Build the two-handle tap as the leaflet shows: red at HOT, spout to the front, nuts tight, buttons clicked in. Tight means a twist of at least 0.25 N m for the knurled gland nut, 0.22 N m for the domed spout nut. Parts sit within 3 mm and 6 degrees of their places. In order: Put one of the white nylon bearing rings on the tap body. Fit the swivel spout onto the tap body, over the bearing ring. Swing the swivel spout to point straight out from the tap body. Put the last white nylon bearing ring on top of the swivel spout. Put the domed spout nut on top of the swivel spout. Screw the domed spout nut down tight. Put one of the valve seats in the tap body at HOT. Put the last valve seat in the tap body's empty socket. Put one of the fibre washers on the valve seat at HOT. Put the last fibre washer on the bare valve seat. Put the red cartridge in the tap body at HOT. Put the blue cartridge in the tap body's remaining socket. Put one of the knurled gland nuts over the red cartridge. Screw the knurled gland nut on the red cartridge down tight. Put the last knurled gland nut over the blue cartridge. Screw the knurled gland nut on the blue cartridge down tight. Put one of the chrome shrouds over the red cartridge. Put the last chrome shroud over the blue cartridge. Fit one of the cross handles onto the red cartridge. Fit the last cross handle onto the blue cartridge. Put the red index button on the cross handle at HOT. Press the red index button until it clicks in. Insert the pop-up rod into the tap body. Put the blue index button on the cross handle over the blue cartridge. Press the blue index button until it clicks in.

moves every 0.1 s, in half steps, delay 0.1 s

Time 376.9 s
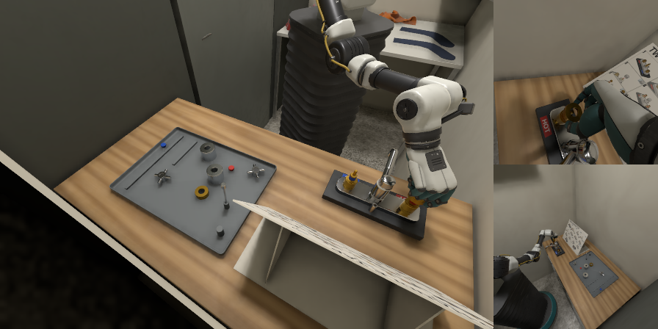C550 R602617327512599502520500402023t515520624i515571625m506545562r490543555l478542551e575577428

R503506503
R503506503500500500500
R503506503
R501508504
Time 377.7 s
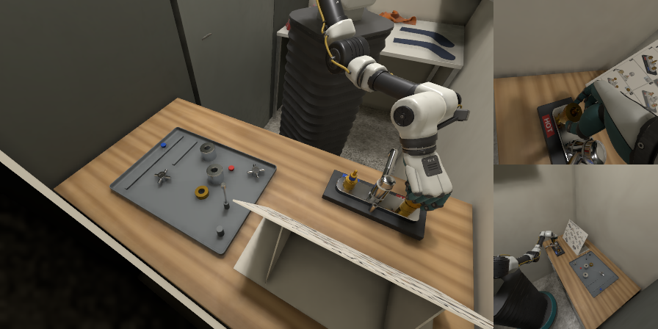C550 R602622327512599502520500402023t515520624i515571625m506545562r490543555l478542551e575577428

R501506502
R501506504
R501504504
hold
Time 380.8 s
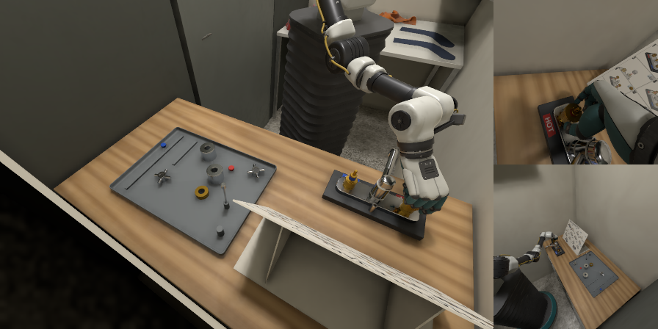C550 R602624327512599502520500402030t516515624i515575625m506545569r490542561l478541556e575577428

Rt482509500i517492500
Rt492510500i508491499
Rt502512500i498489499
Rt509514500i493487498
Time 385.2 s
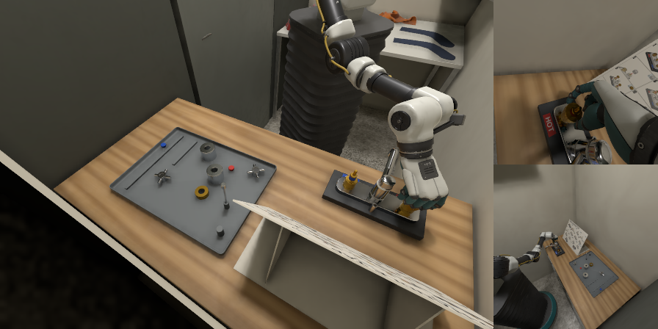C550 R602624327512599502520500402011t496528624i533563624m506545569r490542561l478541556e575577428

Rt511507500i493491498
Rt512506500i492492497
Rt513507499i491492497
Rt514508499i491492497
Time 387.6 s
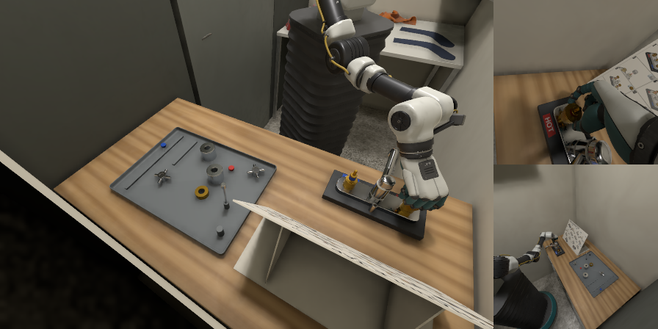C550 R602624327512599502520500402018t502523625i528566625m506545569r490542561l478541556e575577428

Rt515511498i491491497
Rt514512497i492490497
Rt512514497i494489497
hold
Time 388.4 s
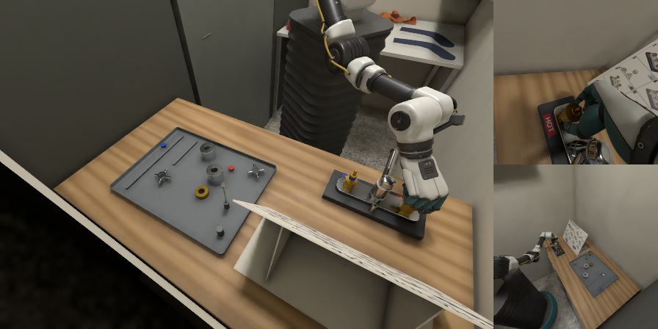C550 R603624327512599502520500402028t516516624i514575625m506545569r490542561l478541556e575577428

Rt483503500i516497500
Rt480508500i519493500
Rt485510500i513491500
Rt496511500i504490499
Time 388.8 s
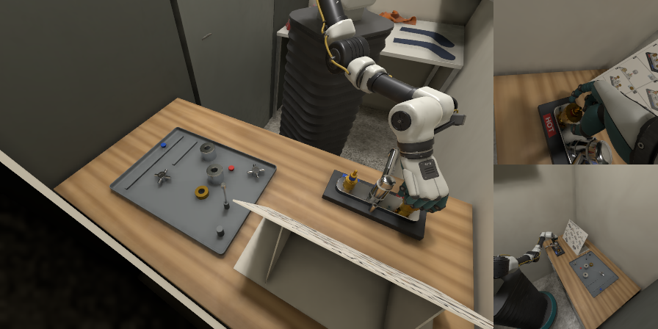C550 R602624327512599502520500402023t497520624i532571625m506545569r490542561l478541556e575577428

Rt506513500i496488498
Rt510513499i493487497
Rt511508500i493491498
Rt512508500
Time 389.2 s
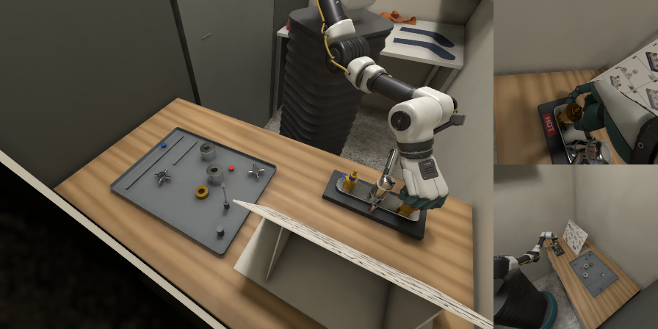C550 R602624327512599502520500402011t496527624i534563624m506545569r490542561l478541556e575577428

Rt512507500i492492497
Rt513508499i491492497
Rt514509498i490492497
Rt515510498i491492497
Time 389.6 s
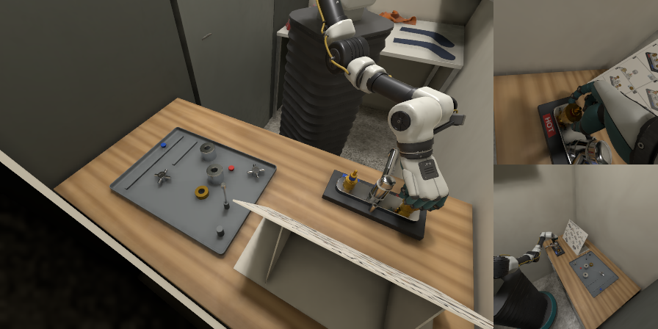C550 R602624327512599502520500402018t502522625i528567625m506545569r490542561l478541556e575577428

Rt514512497i491490497
Rt513514497i493489497
hold
Rt504500499i497502500
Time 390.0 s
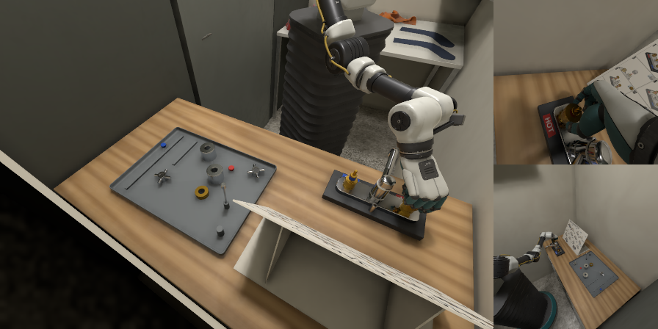C550 R602624327512599502520499402024t514519625i516570625m506545569r490542561l478541556e575577428

Rt502497499i498505500
Rt501496500i499505500
Rt495497500i505503500
Rt486501500i513499500
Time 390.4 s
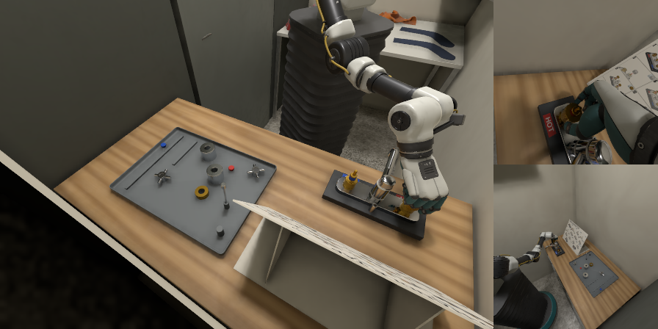C550 R602624327512599502520500402029t516516624i514575625m506545569r490542561l478541556e575577428

Rt480507500i519494500
Rt482509500i516492500
Rt492510500i508491499
Rt502512500i498489499
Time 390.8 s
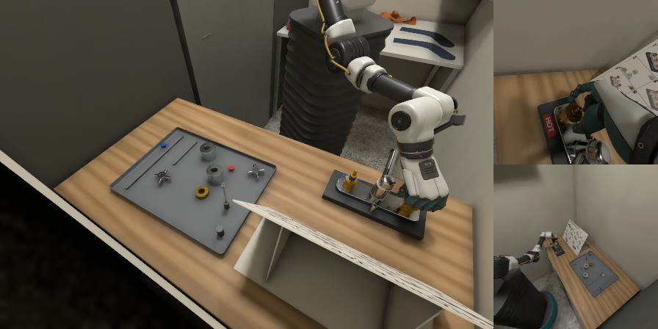C550 R602624327512599502520500402021t495521624i534569625m506545569r490542561l478541556e575577428

Rt509514500i493487498
Rt511509500i493490498
Rt511508500
Rt512507500i494492497
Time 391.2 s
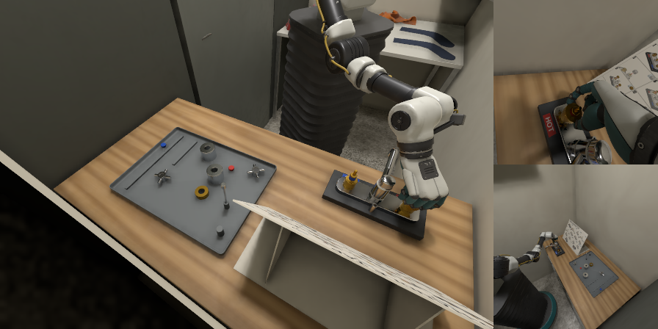C550 R602624327512599502520500402012t497527625i532563625m506545569r490542561l478541556e575577428

Rt512508499i492493497
Rt514508498i491493496
Rt514509498i490492497
Rt514511497i491491497
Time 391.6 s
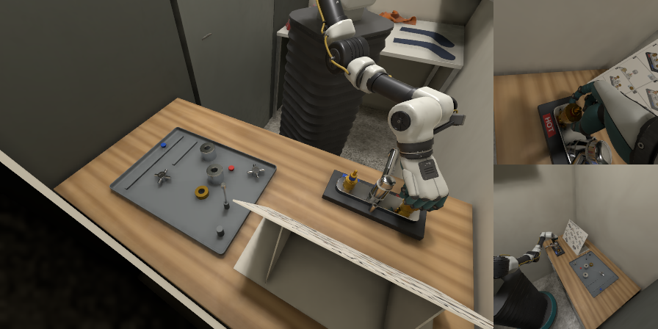C550 R602624327512599502520500402020t505521625i524568625m506545569r490542561l478541556e575577428

R501496504t513512497i492490497
Rt512514497i495489498
Rt506500500i496502501
Rt503498500i498504501
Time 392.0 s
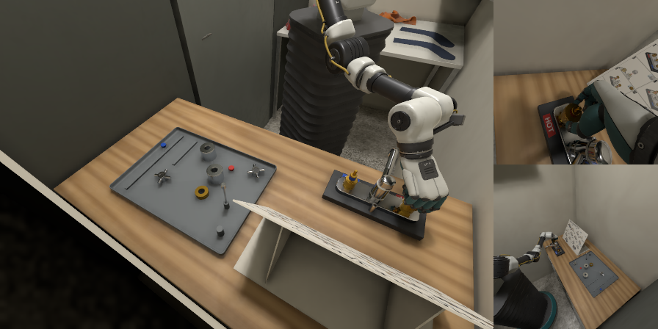C550 R602624327512599502520499402023t515519625i515570625m506545569r490542561l478541556e575577428

Rt502496500i499505500
Rt498496499i502504499
Rt490499499i510501499
Rt481504500i517496500
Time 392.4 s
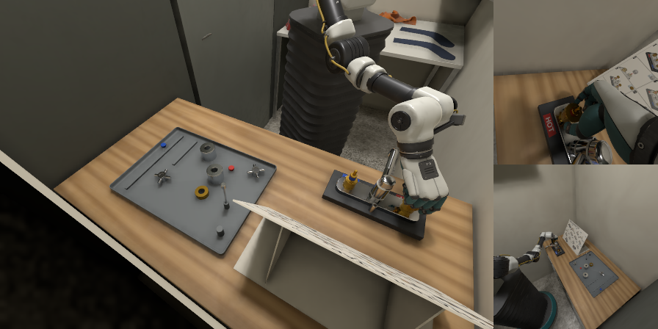C550 R602624327512599502520500402029t515516624i515575625m506545569r490542561l478541556e575577428

Rt480508500i519492500
Rt487509500i511491500
Rt499511500i502490499
Rt507513500i494487498
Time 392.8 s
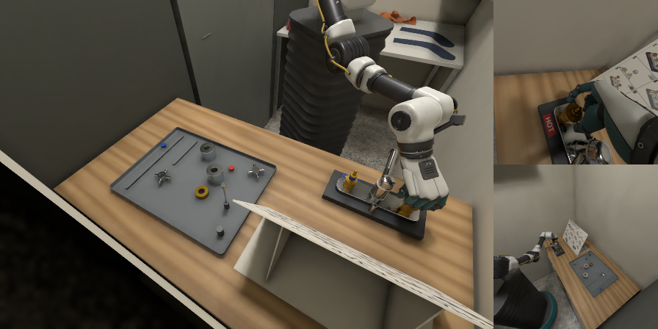C550 R602624327512599502520500402015t495525624i535565625m506545569r490542561l478541556e575577428

Rt510513500i493487497
Rt511509500i494491497
Rt512508500i493492497
Rt513508499i492492497
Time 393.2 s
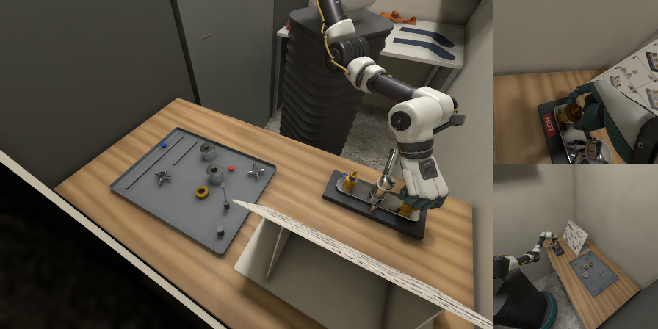C550 R602624327512599502520500402013t497526624i533563625m506545569r490542561l478541556e575577428

Rt514508499i491492497
Rt514509498i490492497
Rt515510498i491491497
Rt514512497i491490497
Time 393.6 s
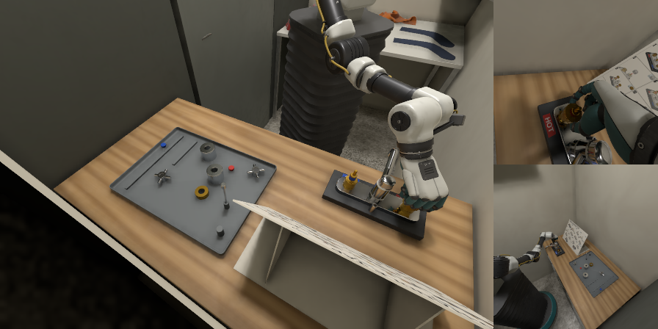C550 R602624327512599502520500402020t505521625i524568625m506545569r490542561l478541556e575577428

Rt513513497i494489497
Rt510514497
Rt504499499i498503500
Rt502496499i498506500
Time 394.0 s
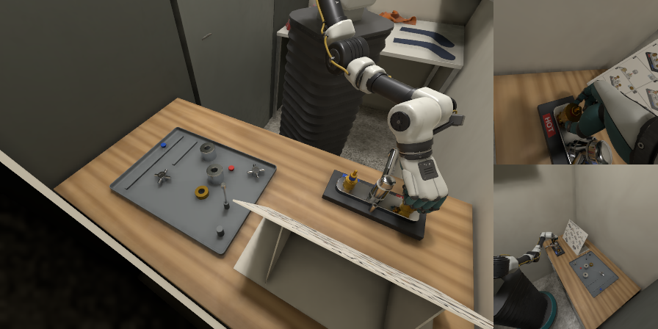C550 R602625327512599502520499402024t516519624i515571625m506545569r490542561l478541556e575577428

Rt500496500i499505500
Rt493498500i506503500
R501498502t484502500i514498500
Rt480507500i519493500
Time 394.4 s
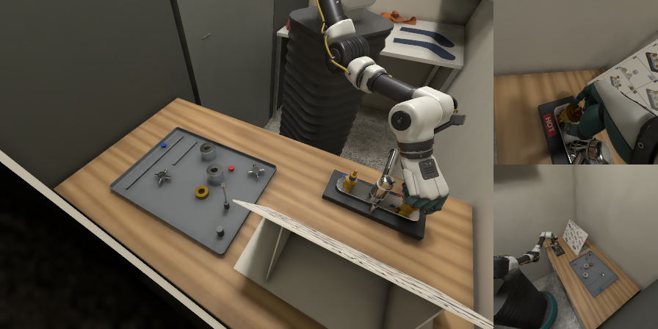C550 R603624327512599502520500402030t512515624i518576625m506545569r490542561l478541556e575577428

Rt484509500i515491500
Rt494510500i506490499
Rt504513500i497488498
Rt510514499i493487497
